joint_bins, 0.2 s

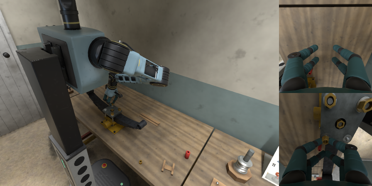R joints 61 15 -108 113 -129 66 100, 240 63 155, -3 24 -97, -99 -11 0, 10, tips 18 -13 130, 19 13 130, -19 5 127, -19 -5 127. L joints 84 82 -120 104 -101 55 24, 366 426 158, 0 -1 -100, 100 -1 0, 36, tips 19 26 131, 19 -26 131, -19 -26 131, -19 25 131. Torso joints 891. Base. Camera -245 -627 740, 64 56 -52, 66 -75 2

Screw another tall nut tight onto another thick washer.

128 129 127 129 124 126 137 0 128 128 128 128 128 128 128 128 128 128 128 128 128 128 128 128 128 128 128 82 128 128 128 128 128 128 128 128 128 128 128 128 128 128 128 128
